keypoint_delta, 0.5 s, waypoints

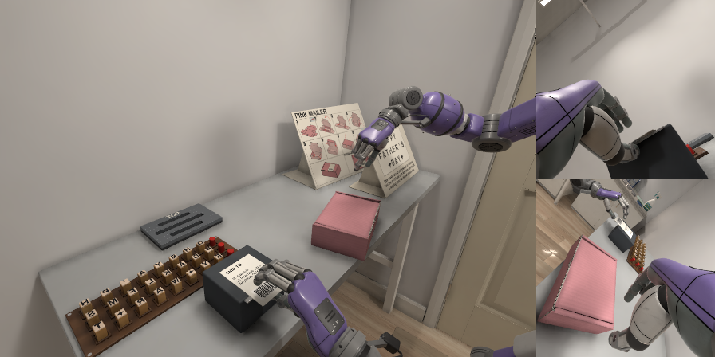R 284 287 778, -24 96 13, -72 -9 -68, 32, tips 15 14 124, 15 79 125, 6 44 74, -10 40 66. L 12 361 376, -69 35 64, 25 94 -23, 27, tips 15 -26 125, 21 -68 125, 4 -68 125, -12 -68 122. Base. Camera 449, 0 39 92, 100 -1 0

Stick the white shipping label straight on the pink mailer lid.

R500500500t500500500i500499500m500500500r500501500 L501491498496483505505518496t500490500i500510500m500510500r500511500 B500500500
